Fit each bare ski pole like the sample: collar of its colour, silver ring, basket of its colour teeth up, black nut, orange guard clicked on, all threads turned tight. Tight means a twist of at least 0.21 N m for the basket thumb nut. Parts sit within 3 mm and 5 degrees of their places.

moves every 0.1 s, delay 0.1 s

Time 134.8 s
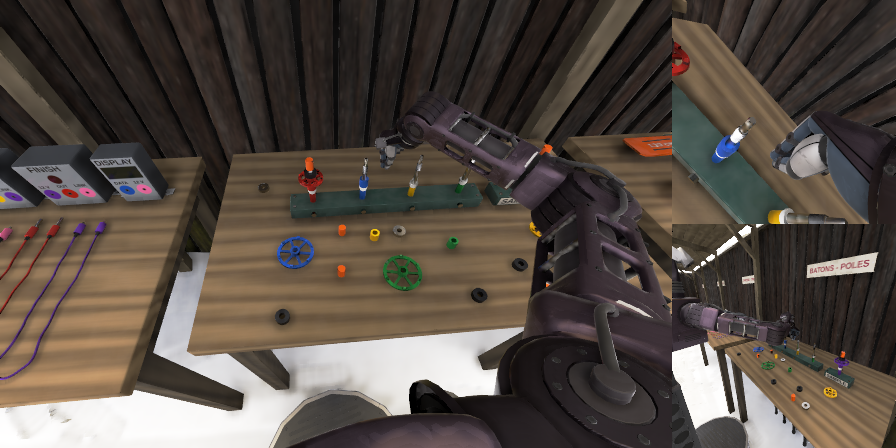C551 R532603384500600500477500597000t512534604i520540605m505542605r492535550l482534546e582564311

B499497495
B498496494
B498496493
B497496492
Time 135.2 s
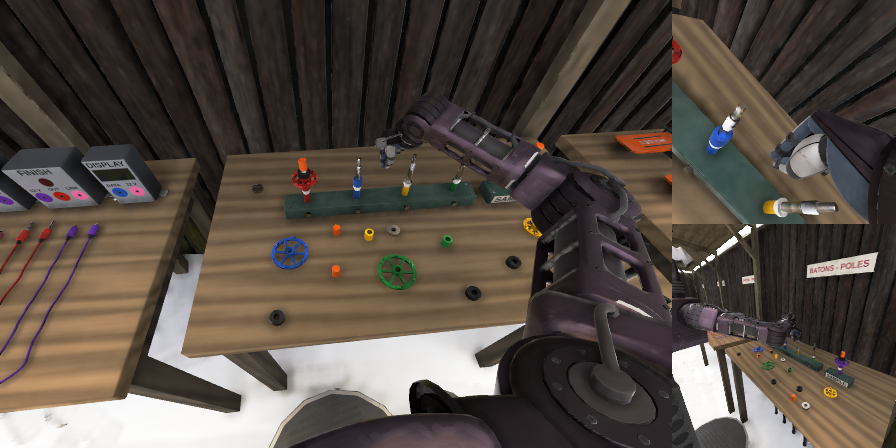C551 R532603384500600500477500597000t512534604i520540605m505542605r492535550l482534546e582564311

B497496492
B498495493
B499496494
B499496494
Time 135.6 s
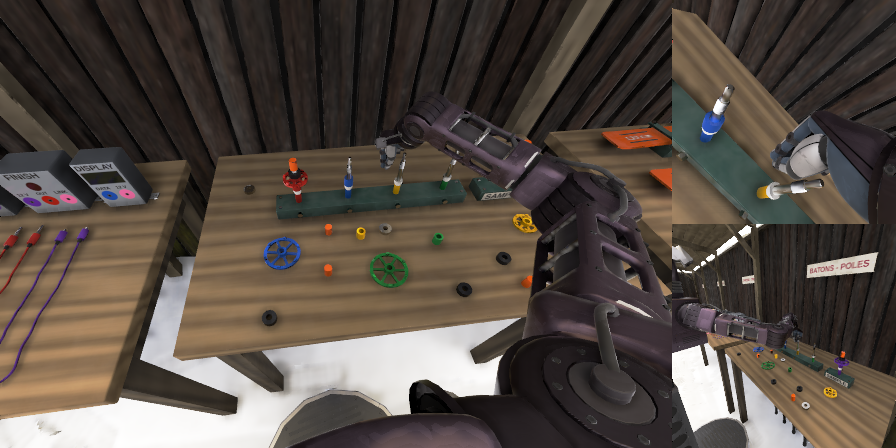C551 R532603384500600500477500597000t512534604i520540605m505542605r492535550l482534546e582564311

B498497495
hold
hold
Rr500499500
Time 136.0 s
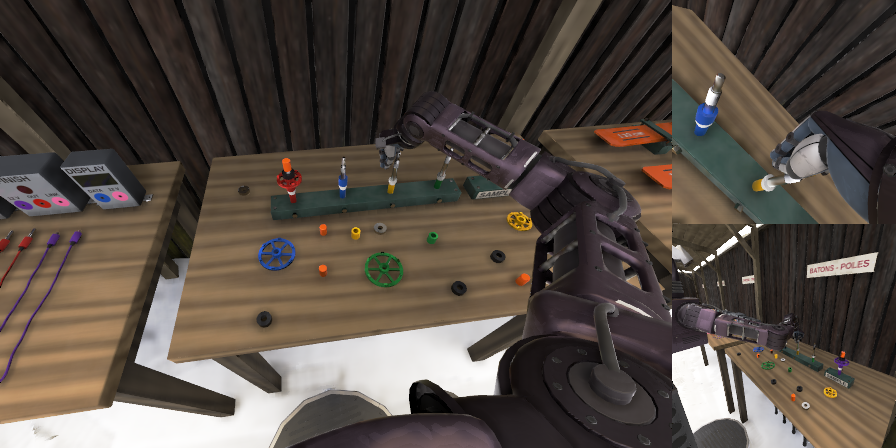C551 R532603384500600500477500597000t512534604i520540605m505542605r492536551l482534546e582564311

hold
hold
hold
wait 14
R495492501t500503499i500501500m500499500
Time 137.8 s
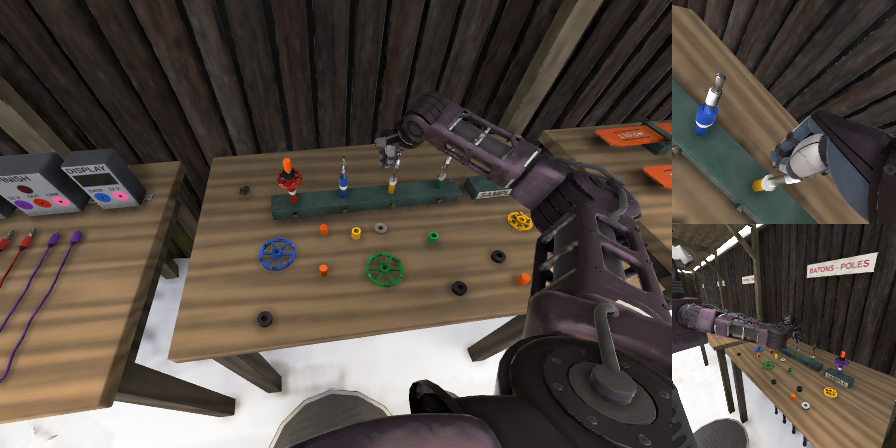C551 R532603384500600499477501597000t512534604i520540605m505542605r492535551l482534546e582564311

R490485505t500494501i502509502m500508502r500499501l500500501
R484476510t500481501i503521502m501521501r500500502l501499502
R479471514t500475500i502530501m500524500r500500503l500499503
R473469520500501500500t501479500i499523499m500521499l500500502e470484521
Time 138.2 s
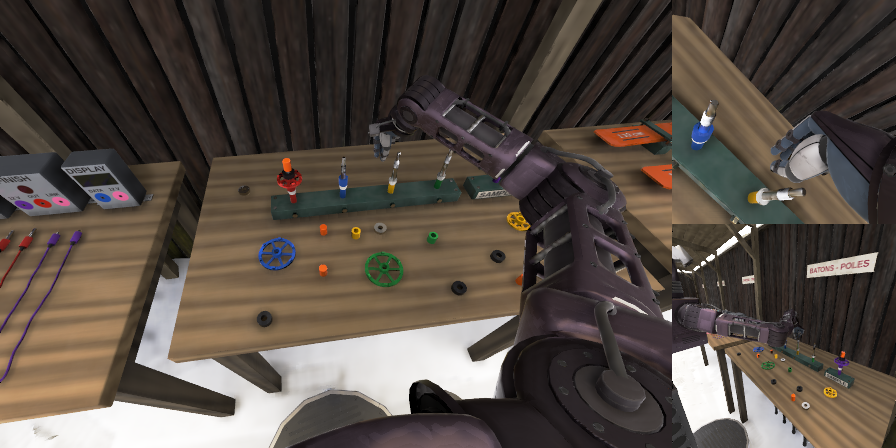C551 R528597388500600500477500597015t512525605i522551607m506554606r492534552l482534547e578563314

R467470525500503500500i498514498l500500501e463477523
R461476525501504500500r500500502l500500501e459475522
R456483520501504500500
R455490512501504500500
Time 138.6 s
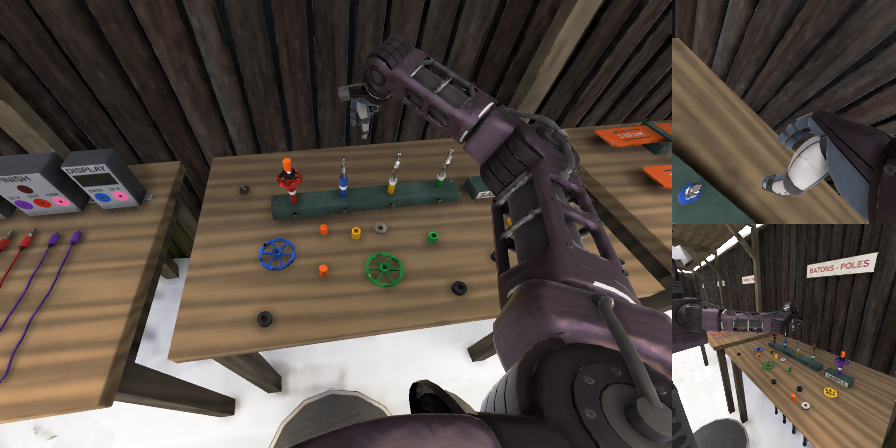C551 R514586398500600499481501598049t513509605i520570606m506569605r492534555l482533549e564555323

R456495505501504500500r500499501
R462498500501504500500
R469500497501504500500e476494504
R477500496501504500500e483491503
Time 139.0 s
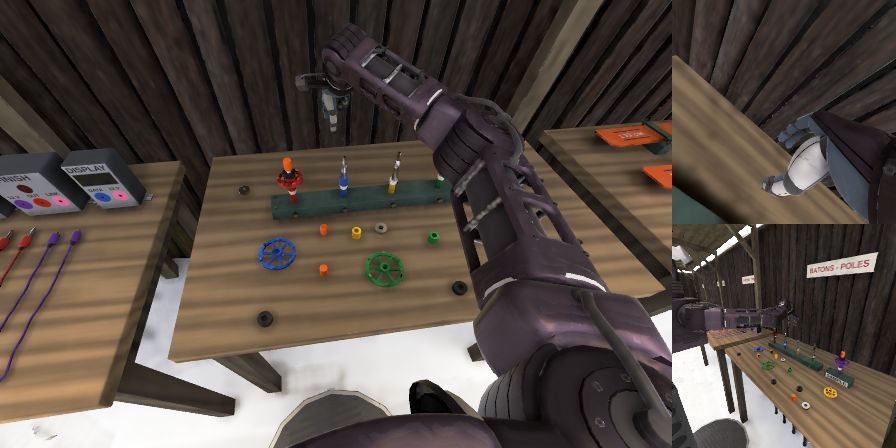C551 R497584400500600500487500599049t513508605i520570605m506570605r492534556l482533550e548552328

R484500497500504500500
R491500498500503500500
hold
hold
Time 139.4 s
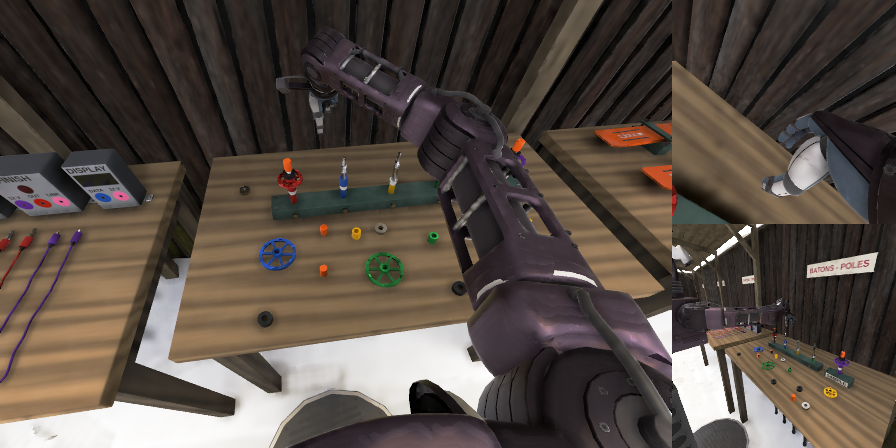C551 R492585400500600500491500600049t513508605i520570605m506570605r492534556l482533550e542550329

R500499498
B500501501
B503509505
B507523514
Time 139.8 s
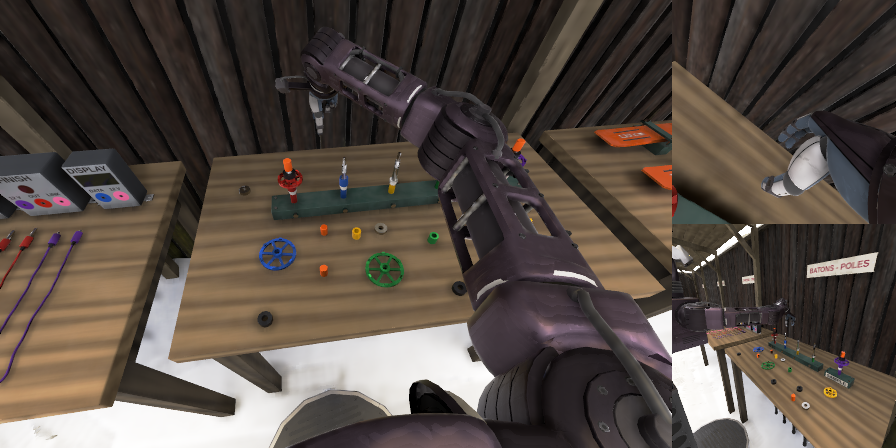C551 R492585400500600500491500600049t513508605i520570605m506570605r492534556l482533550e542550329

B510538523
B512549530
B514552532
B513548530
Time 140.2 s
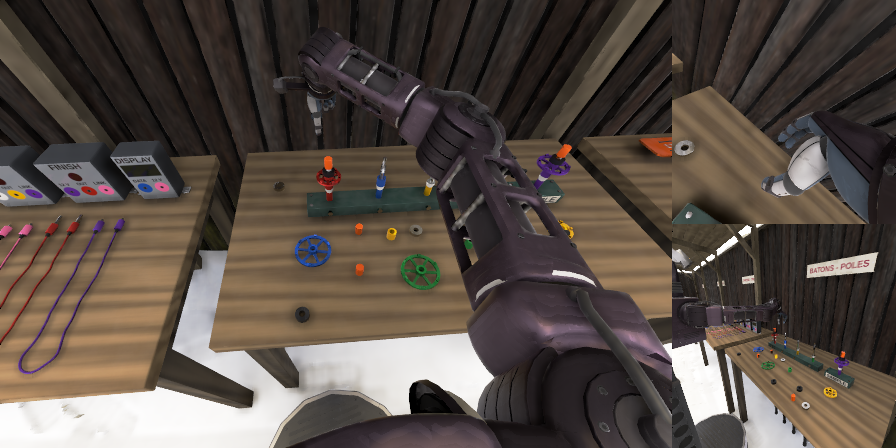C551 R491585400500600500491500600049t513508605i520570605m506570605r492534556l482533550e545550328

B510538524
B506524515
hold
hold
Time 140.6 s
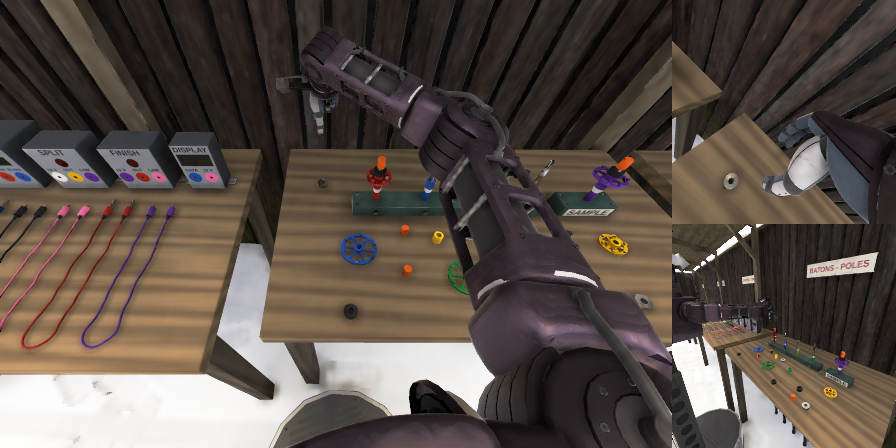C551 R493585400501600500491500600049t513508605i520570605m506570605r492534556l482533550e545550329

hold
hold
hold
hold
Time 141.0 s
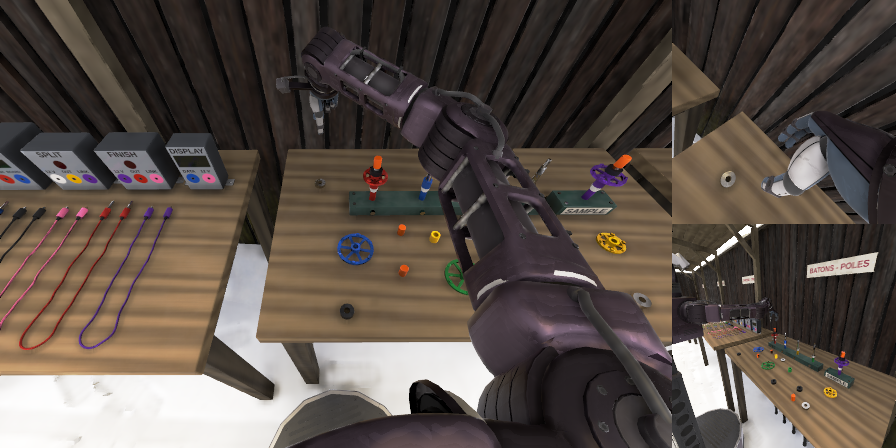C551 R492585400500600500491500600049t513508605i520570605m506570605r492534556l482533550e541550329

hold
hold
hold
hold
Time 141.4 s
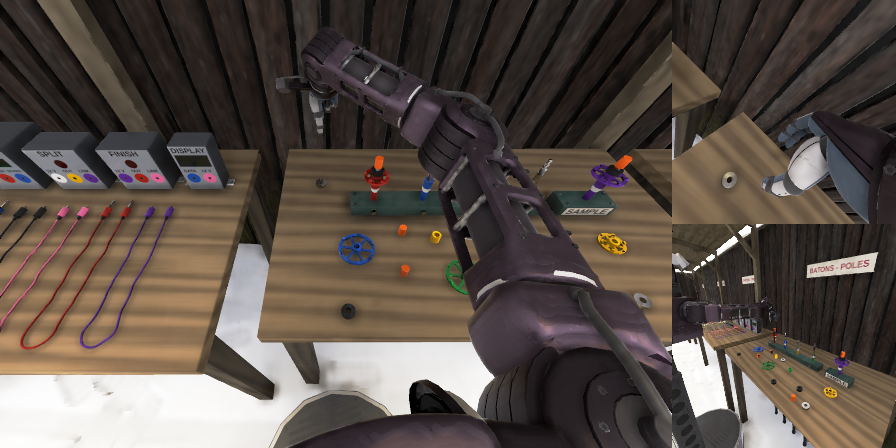C551 R492585400500600500491500600049t513508605i520570605m506570605r492534556l482533550e542550329

R499509498
R499521498
R499533499
R499540499
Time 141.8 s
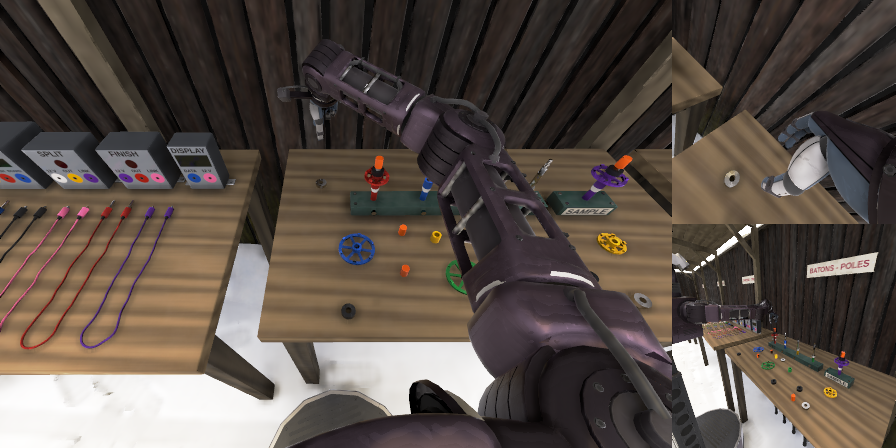C551 R492590400500600500491500600049t513508605i520570605m506570605r492534556l482533550e542552329

R499546498
R499547498
R499544499
R499539499
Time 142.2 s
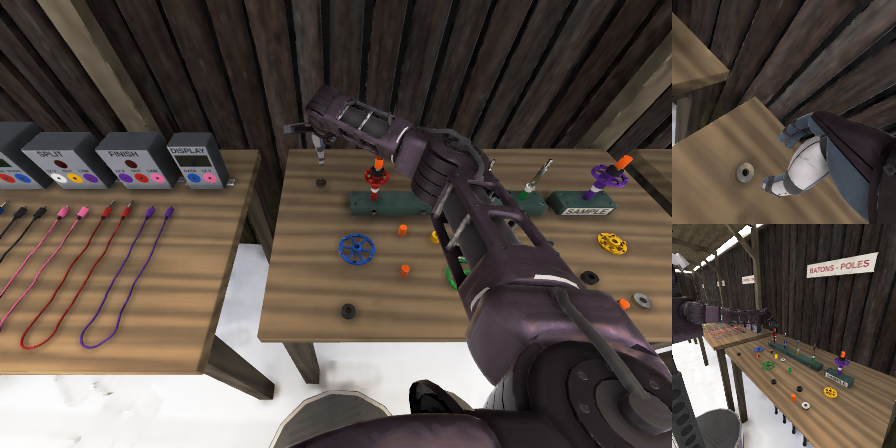C551 R492609400500600500491500600049t513508605i520570605m506570605r492534556l482533550e541562327

R499533498
R499528498e494509498
R499520498e496506498
R500513499
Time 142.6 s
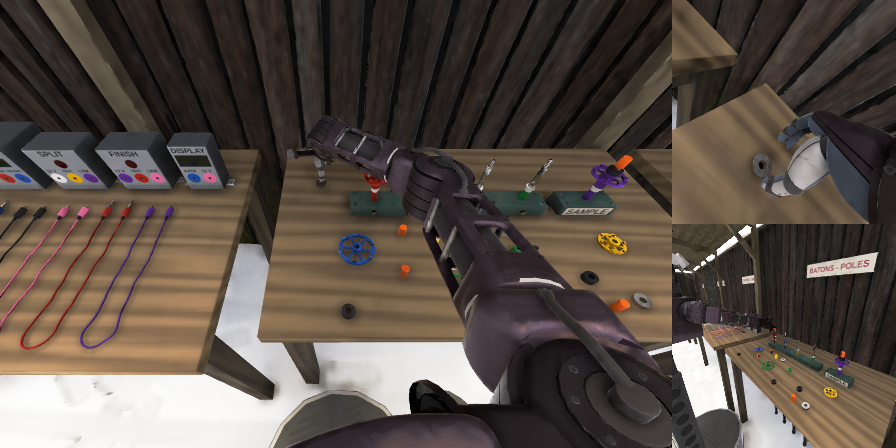C551 R491622400500600500491500600049t513508605i520570605m506570605r492534556l482533550e538568326

R500507499
hold
hold
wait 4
R498506498t500505500i500495500m500495500
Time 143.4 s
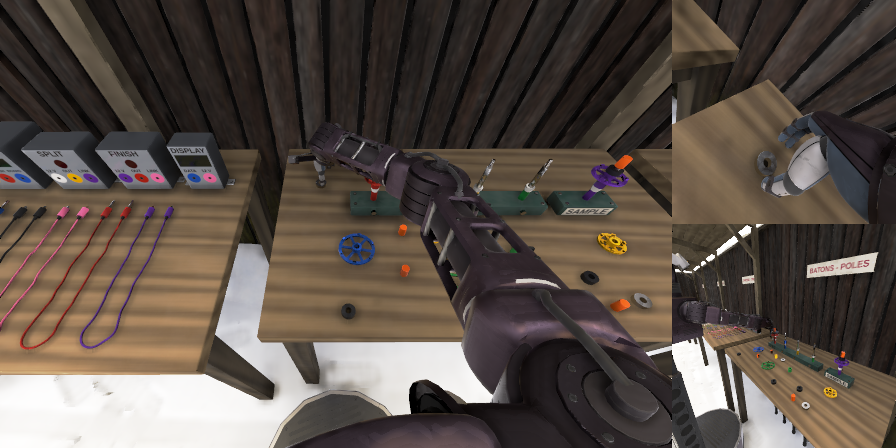C551 R492626400500600500491500600049t513508605i520570605m506570605r492534556l482533550e537570325

R497513497
R497515497t500505500
R498511498t500504500i500495500m500495500
R500506498t500504500i500494500m500495500
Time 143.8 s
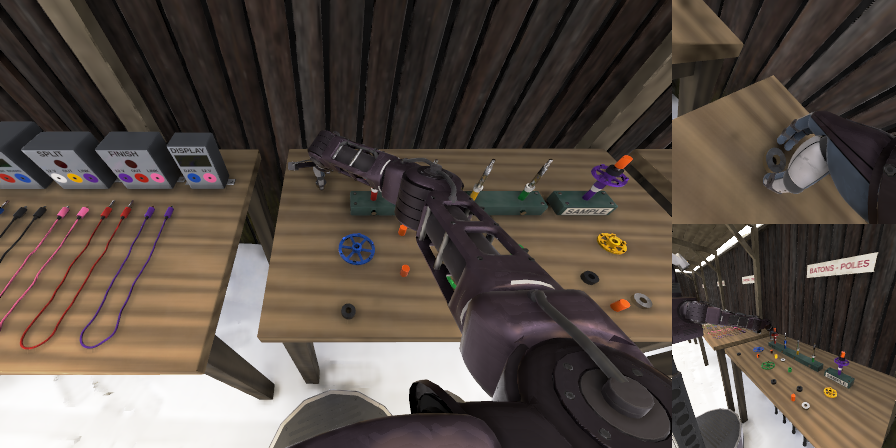C551 R491630399500600500491500600041t513512605i520566605m506565605r492534556l482533550e536572325

Rt500504500m500495500
Rt500504500i500494500m500495500
Rt500504500i500494500m500495500
Rt500505500i500494500m500495500
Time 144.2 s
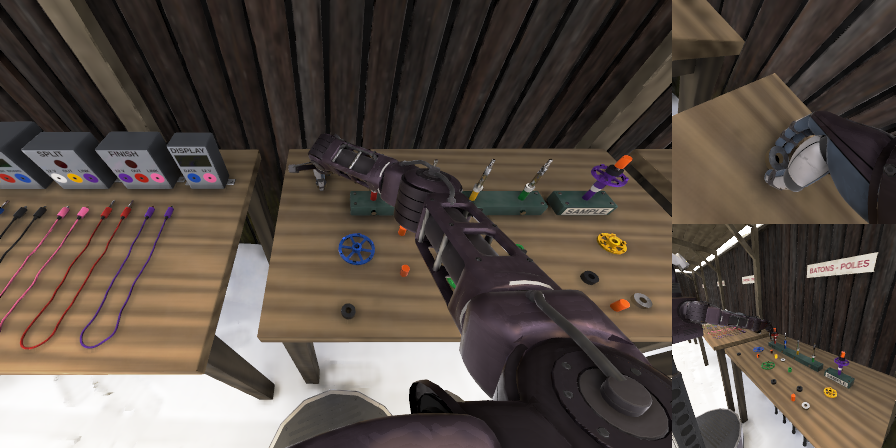C551 R491632399500600500491500600031t513516605i520560606m506560605r492534556l482533550e535573325

Rt500505500i500494500m500495500
Rt500503499i499498499m500499499
R499500499t500510497i499495498m499496498r500500498l501500499
Rt501517495i498493497m499494497l500500498
Rt501520495i499491497m499492497r500500497l501500498
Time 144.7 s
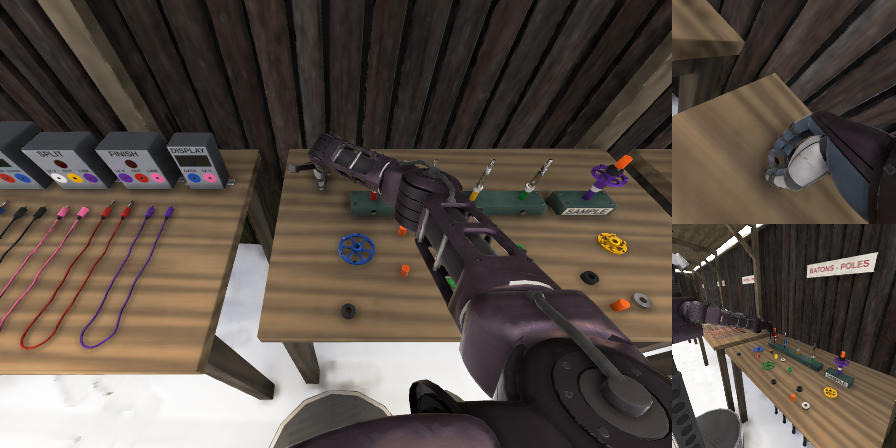C551 R491632399500600500491500600026t513517605i520555606m506556605r492533556l482533550e535573325

Rl500500498
Rt501517496m500492497r500500498l501500498
R500498499r500500498
R501490499500497500500r500500498l500500498
R504480499500494500500
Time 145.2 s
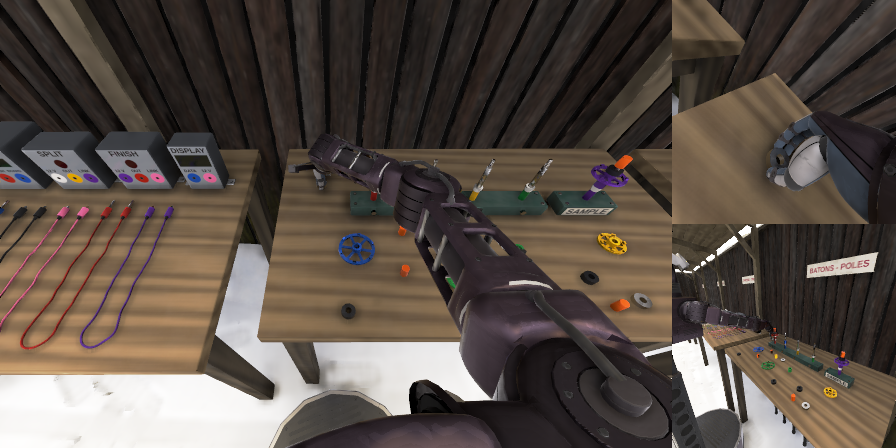C551 R491632399500600500491500600023t513520604i520555605m505556605r492533553l482533547e535573325

R513470500500493500500r500500498l500500498
R522464500500493500500
R532463499500493500500r500500498l500501498
R540465497500493500500
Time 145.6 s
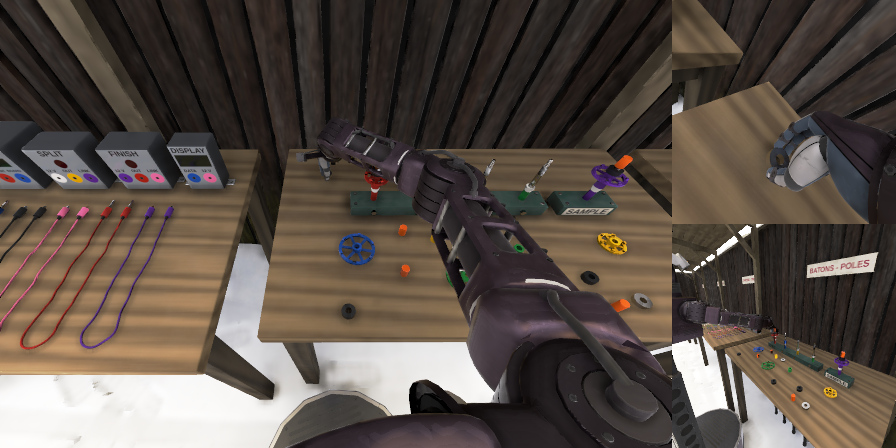C551 R496621399500600500483500598023t513520604i521555605m505556605r492533550l482533544e545568325

R544468495500493500500e545481494
R546470493500492500500r500501499l500501499e545483490
R545473490500492500500e542487487
R545475487500493500500e541489484
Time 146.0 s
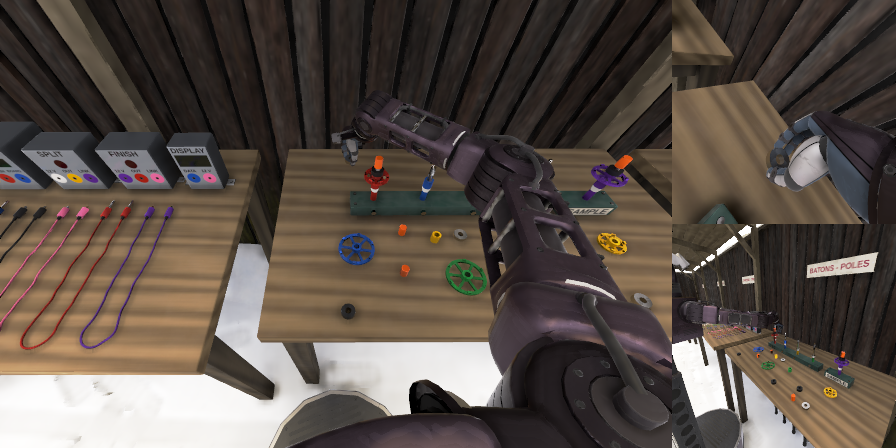C551 R514608398500600501472499596023t513520604i521555605m505556605r492533549l482535543e563561323

R545475484500493500500e540487482
R545475481499493500500i498494499m500491497r499501499
R544475478499493500500
R542477476500493500500
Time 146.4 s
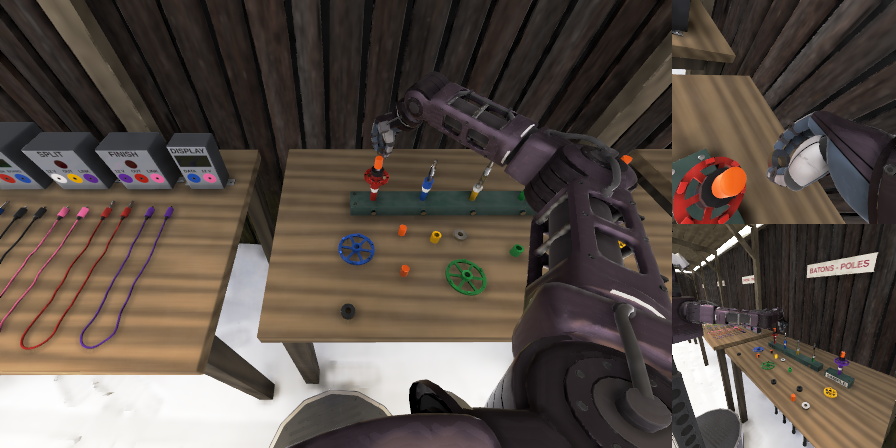C551 R532598392500600501462499593022t513520604i520553604m505557605r492534548l482535543e580556315

R540480475500493500500
R536483476499493500500
R530487478499492499500
R524492481500492499500
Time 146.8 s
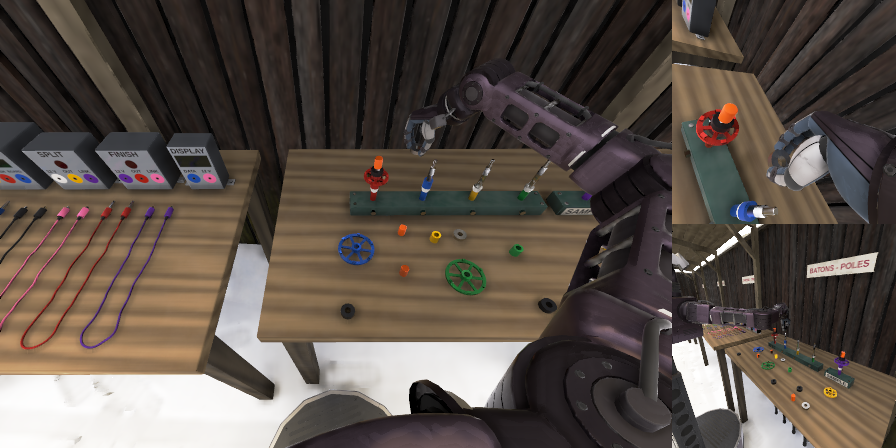C551 R549590382500600501453499588022t513520604i519553605m505557605r491535547l482535542e593552304

R517499486500493500500
R511503491500494500500
R505503496500496500500
hold
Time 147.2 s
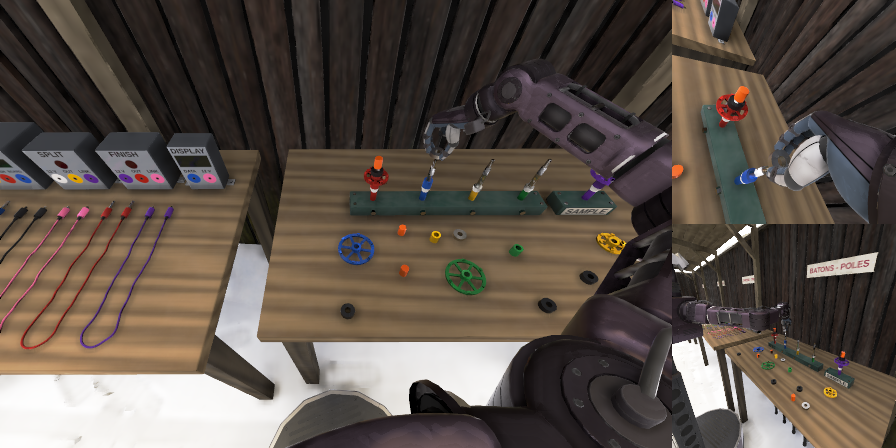C551 R557588376500600501444499583022t513520604i519553605m505557605r491535547l482535542e598551297

hold
hold
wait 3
R498501499
R498503499
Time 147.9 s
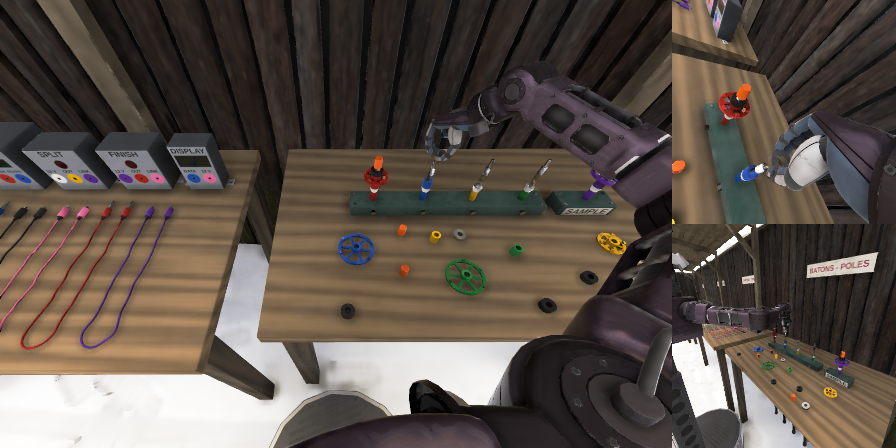C551 R557589376500600501443499582022t513520604i519553605m505557605r491535547l482535542e599551297

R498505498
R498505499
R498506499
R498506499
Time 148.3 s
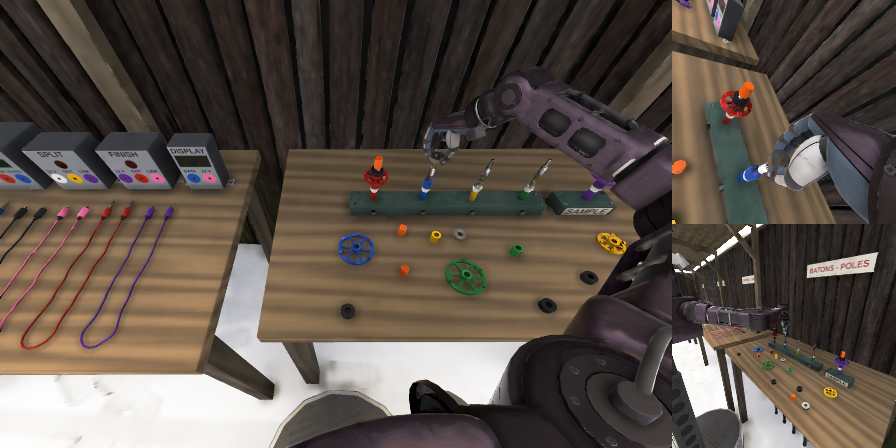C551 R557591376500600501443499582022t513520604i519553605m505557605r491535547l482535542e599551297

R499506499
R499505499t500516495m500490496r500501499
R499505499
R499505499
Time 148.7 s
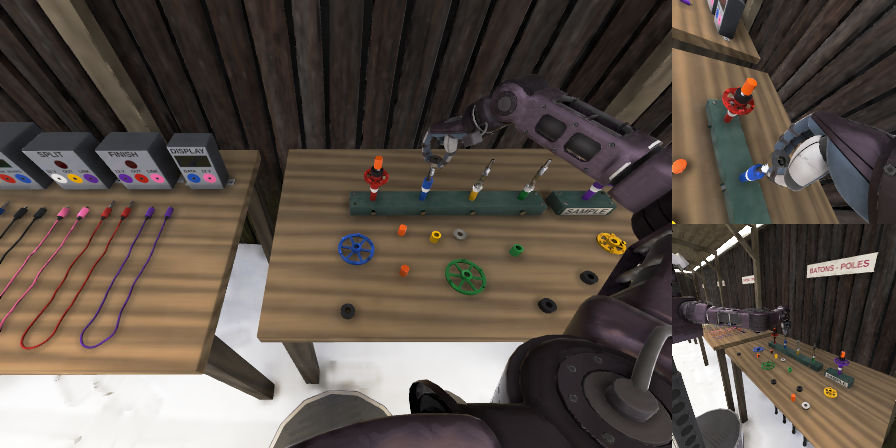C551 R557594375500600501443499582022t513520604i519553605m505557605r491535547l482535542e599552296

R499506499
R499506499
R499505499
R499505499
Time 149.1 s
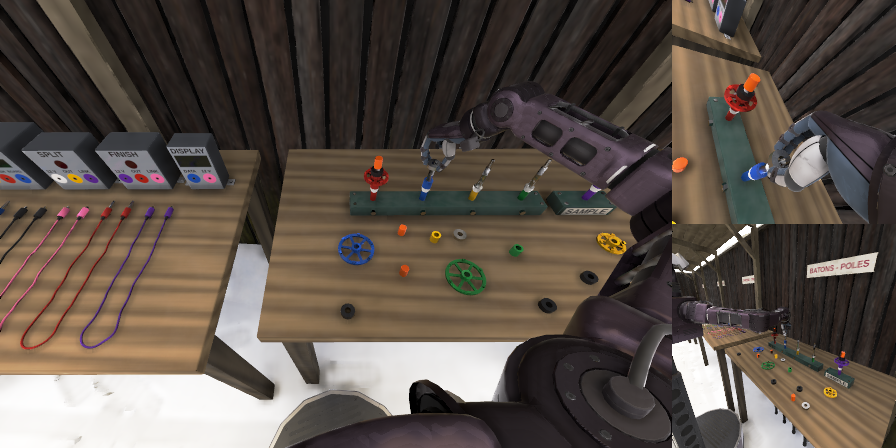C551 R557596375500600501443499582022t512520604i519553605m505557605r491536547l482535542e599553296

R499505499
R499506499
R499506500
R499505500
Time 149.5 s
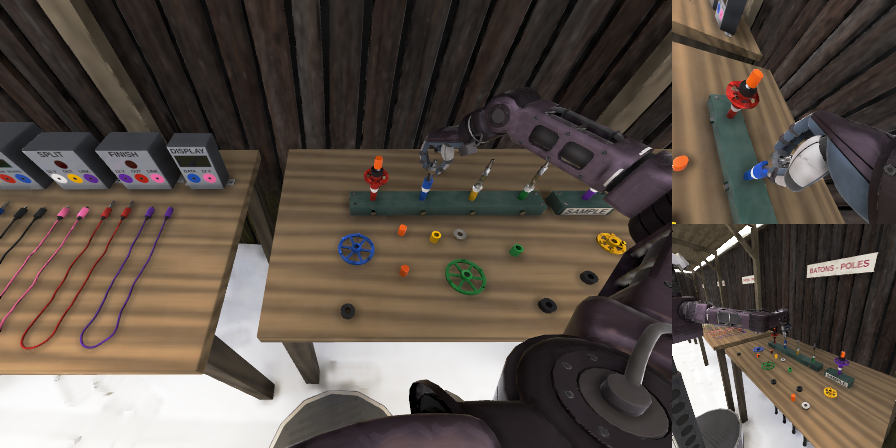C551 R557599375500600501443499582022t512520604i519553605m505557605r491536547l482535542e599553296

R499505499
R499505499
R499505499
R499505499
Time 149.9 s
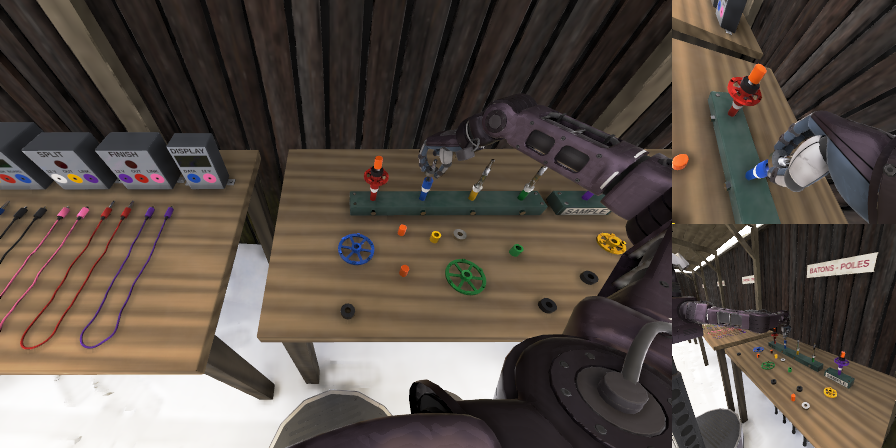C551 R557601376500600501443499582022t512520604i519553605m505557605r491536547l482535542e598554296

R499505499
R499505499
R499506499
R499506499
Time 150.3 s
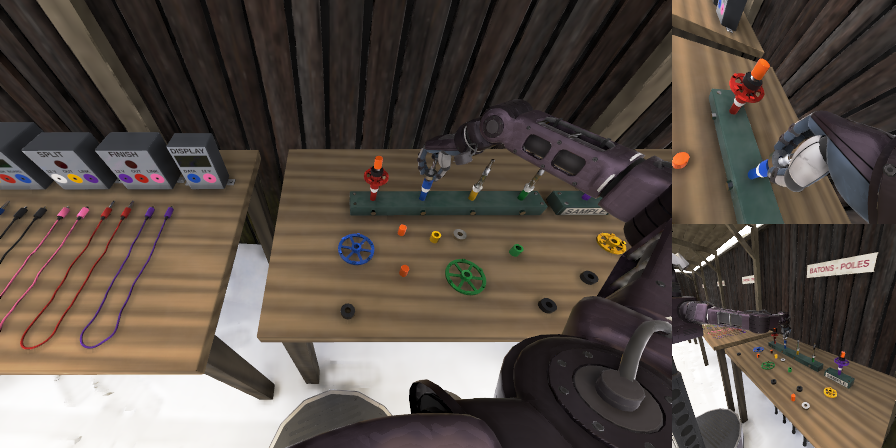C551 R557604375500600501443499582022t512520604i519553605m505557605r491536547l482535542e598554297

R499505499
R499505499
R499506499
R499506499
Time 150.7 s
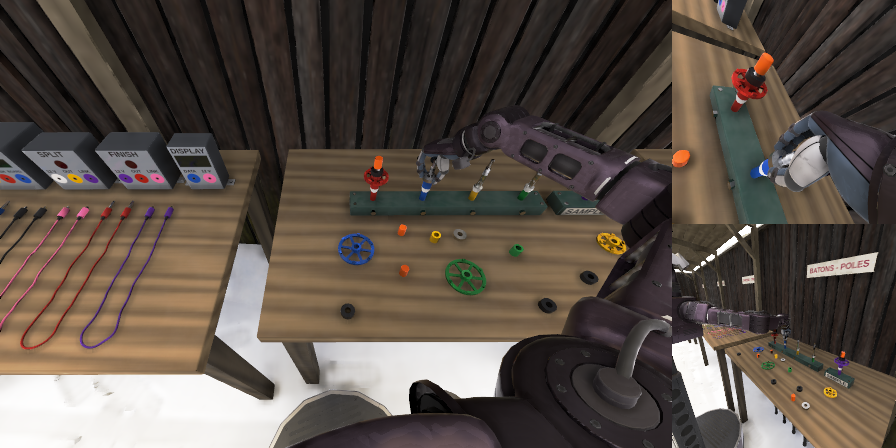C551 R557606375500600501443499582022t512520604i519553605m505557605r491536547l482535542e598555297

R499505499
R499506499
R499499500
hold
